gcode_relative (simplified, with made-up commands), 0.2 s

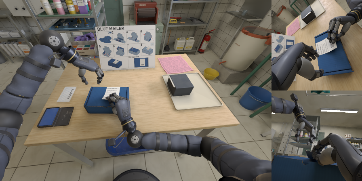R 478 96 96, 77 60 -22, 38 -15 91, 0, tips 15 41 123, 24 51 125, 7 52 125, -10 43 56, -22 42 51. L 549 177 152, -2 11 -99, -18 98 11, 41, tips 15 -19 124, 21 -75 125, 4 -75 125, -12 -75 121, -28 -77 109. Base. Camera 129 -6 533, 67 -5 -74, -8 -100 0

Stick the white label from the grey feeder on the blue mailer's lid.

T1 G91 G1 X-0.7 Y-0.7 Z-0.4
T2 G91 G1 X-1.0 Y-27.7 Z-5.3 A1.4 B0.4 C-2.2 S40.8
